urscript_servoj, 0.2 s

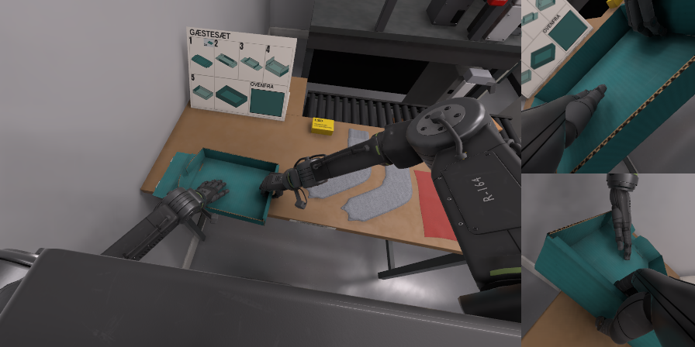R joints 84 10 -142 85 43 2 42, 431 20 813, 0 2 -100, 14 99 2, 8, tips 13 31 103, 19 51 104, 4 52 103, -11 53 101, -22 54 91. L joints -12 34 -23 115 11 -58 28, 374 207 799, -8 1 -100, -99 15 8, 25, tips 47 -87 62, 22 -120 81, 4 -129 86, -15 -122 82, -34 -103 71. Torso joints 819. Base. Head 8 59. Camera 118 10 1474, 51 7 -86, 14 -99 0
servoj([1.4582, 0.1780, -2.4763, 1.4841, 0.7424, 0.0336, 0.7300]) # right
rq_move(230) # right
set_thumb([0.013, 0.031, 0.103]) # right
set_index([0.019, 0.051, 0.104]) # right
set_middle([0.004, 0.052, 0.103]) # right
set_ring([-0.011, 0.053, 0.101]) # right
set_little([-0.022, 0.054, 0.091]) # right
servoj([-0.2159, 0.6011, -0.4009, 2.0013, 0.1833, -1.0184, 0.4844]) # left
rq_move(177) # left
set_thumb([0.047, -0.087, 0.062]) # left
set_index([0.022, -0.120, 0.081]) # left
set_middle([0.004, -0.129, 0.086]) # left
set_ring([-0.015, -0.122, 0.082]) # left
set_little([-0.034, -0.103, 0.071]) # left
set_torso([0.819])
set_base([0.000, 0.000, 0.0000])
set_head([0.1449, 1.0270])

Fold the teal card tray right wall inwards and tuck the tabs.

servoj([1.4583, 0.1698, -2.4816, 1.4763, 0.7459, 0.0365, 0.7344]) # right
rq_move(238) # right
set_thumb([0.014, 0.034, 0.102]) # right
servoj([-0.1928, 0.6018, -0.4138, 1.9788, 0.2192, -1.0486, 0.4698]) # left
rq_move(223) # left
set_thumb([0.047, -0.087, 0.063]) # left
set_middle([0.007, -0.114, 0.099]) # left
set_ring([-0.014, -0.121, 0.082]) # left
set_base([0.000, 0.000, -0.0004])
